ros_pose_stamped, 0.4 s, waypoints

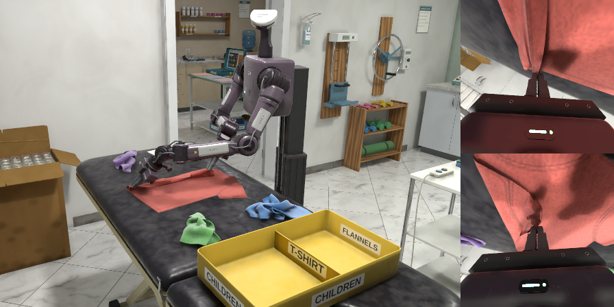R 350 116 899, 47 4 -88, -49 84 -22, 2. L 705 208 876, 64 -22 -74, -18 89 -43, 2. Base. Camera 716 1945 1576, -24 -92 -31, -97 24 2
right_pose: {position: {x: 0.3504, y: 0.1164, z: 0.8989}, orientation: {x: -0.278, y: 0.929, z: -0.048, w: 0.240}}
right_gripper: {position: 0.0020}
left_pose: {position: {x: 0.7047, y: 0.2081, z: 0.8760}, orientation: {x: -0.160, y: 0.918, z: -0.177, w: 0.316}}
left_gripper: {position: 0.0021}
base: {forward: 0.0000, left: 0.0000, turn_left: 0.000}

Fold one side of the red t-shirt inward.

right_pose: {position: {x: 0.3431, y: 0.1320, z: 0.8682}, orientation: {x: -0.288, y: 0.928, z: -0.061, w: 0.229}}
right_gripper: {position: 0.0001}
left_pose: {position: {x: 0.7022, y: 0.2130, z: 0.8640}, orientation: {x: -0.167, y: 0.911, z: -0.196, w: 0.323}}
left_gripper: {position: 0.0000}
base: {forward: 0.0001, left: -0.0001, turn_left: 0.000}
